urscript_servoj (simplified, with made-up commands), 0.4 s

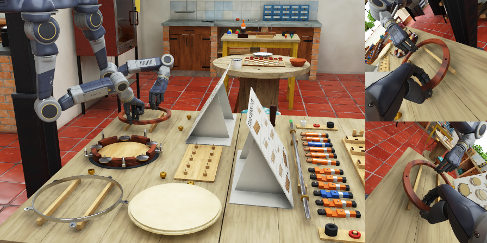R joints -48 1 10 98 24 -71 -42, 312 76 51, 0 0 -100, 22 98 0, 14, tips 15 34 124, 23 62 125, 6 63 126, -10 40 64, -21 39 57. L joints 62 25 -44 77 51 -113 -114, 363 305 52, 0 0 -100, 22 98 0, 14, tips 15 -32 124, 23 -62 125, 6 -61 125, -10 -41 64, -21 -39 58. Torso joints 710. Base. Camera 866 -1592 654, -18 93 -33, 98 19 -1
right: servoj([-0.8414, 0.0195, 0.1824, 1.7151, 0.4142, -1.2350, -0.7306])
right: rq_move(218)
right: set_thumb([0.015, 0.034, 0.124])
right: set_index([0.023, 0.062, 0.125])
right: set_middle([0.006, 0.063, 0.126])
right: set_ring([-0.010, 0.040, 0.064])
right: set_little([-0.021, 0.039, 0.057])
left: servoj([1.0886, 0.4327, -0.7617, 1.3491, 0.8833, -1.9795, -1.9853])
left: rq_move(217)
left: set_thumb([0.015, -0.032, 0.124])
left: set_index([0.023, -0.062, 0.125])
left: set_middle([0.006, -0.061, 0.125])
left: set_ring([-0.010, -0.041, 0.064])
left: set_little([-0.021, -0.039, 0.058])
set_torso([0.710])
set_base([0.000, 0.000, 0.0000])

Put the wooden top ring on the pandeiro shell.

right: servoj([-0.7773, 0.0139, 0.2382, 1.8419, 0.4328, -1.3732, -0.7416])
right: rq_move(255)
right: set_thumb([0.017, 0.055, 0.117])
right: set_index([0.022, 0.052, 0.122])
right: set_middle([0.006, 0.050, 0.121])
right: set_ring([-0.010, 0.040, 0.060])
right: set_little([-0.020, 0.040, 0.055])
left: servoj([1.0191, 0.5395, -0.8854, 1.3900, 1.0534, -1.9483, -1.8042])
left: rq_move(255)
left: set_thumb([0.018, -0.052, 0.117])
left: set_index([0.022, -0.051, 0.122])
left: set_middle([0.006, -0.052, 0.121])
left: set_ring([-0.010, -0.041, 0.060])
left: set_little([-0.020, -0.040, 0.055])
set_base([0.000, 0.000, 0.0003])
